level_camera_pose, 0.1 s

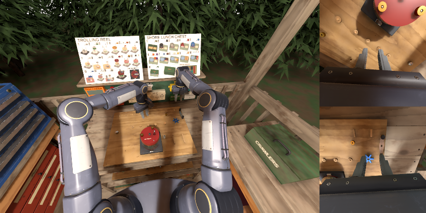R 144 538 625, 0 100 0, 98 0 22, 31. L -102 562 483, 3 100 -4, -77 0 -64, 25. Base. Camera 722, 0 70 71, 100 0 0
R536635406500600500598500522031 L475641371503600496423500436025 B500500500

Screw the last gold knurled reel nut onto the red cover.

R532639406501600500598500522031 L469644380506600497460499408025
